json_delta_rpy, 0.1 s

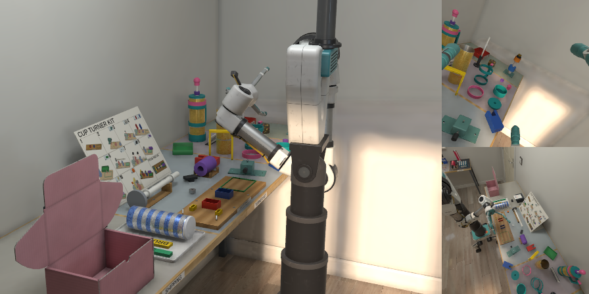R 299 -462 374, 10 -99 -11, -99 -10 -1, 173, tips 0 -93 200, 80 46 200, -80 46 200. Base. Camera -315 1758 869, 30 -91 -30, -95 -32 0

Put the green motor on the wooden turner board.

{"arm": {"position": {"x": 0.3, "y": -4.8, "z": -6.3}, "rotation": {"roll": 3.0, "pitch": 0.4, "yaw": 0.0}, "grip": 0.87, "thumb": {"thumb_x": 0.0, "thumb_y": 1.7, "thumb_z": 0.1}, "index": {"index_x": -2.5, "index_y": -1.5, "index_z": 0.2}, "middle": {"middle_x": 2.5, "middle_y": -1.4, "middle_z": 0.2}}}
